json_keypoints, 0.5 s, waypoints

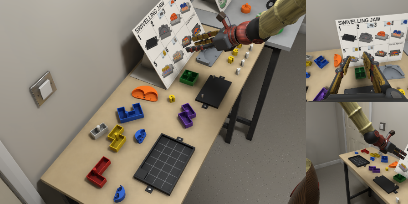R 775 -114 212, 81 18 -56, 20 -98 -1, 46. Base. Camera 148 651 1014, 50 -43 -75, -69 -72 -5
{"arm": {"points": [677.7, -135.3, 279.2, 768.1, -82.0, 212.4, 781.4, -146.3, 211.4]}, "base": [0.0, 0.0, 0.000]}

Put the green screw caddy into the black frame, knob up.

{"arm": {"points": [689.1, -137.1, 281.5, 780.2, -88.6, 212.0, 791.3, -153.3, 212.4]}, "base": [-0.8, 0.3, 0.000]}
